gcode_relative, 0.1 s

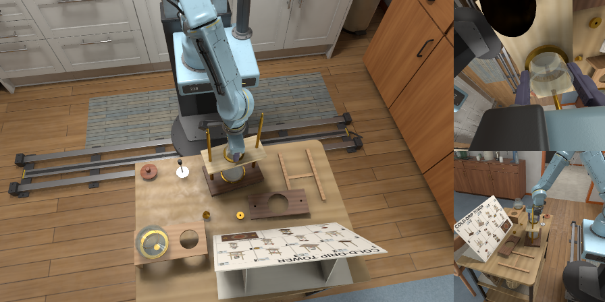R 498 53 907, 1 -1 -100, 100 0 1, 54. Base. Camera 1001 -48 1742, -49 8 -87, 15 99 0

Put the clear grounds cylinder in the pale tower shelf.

G91 G1 X0.0 Y0.0 Z0.0 A0.2 B-0.1 C0.0 S69.4
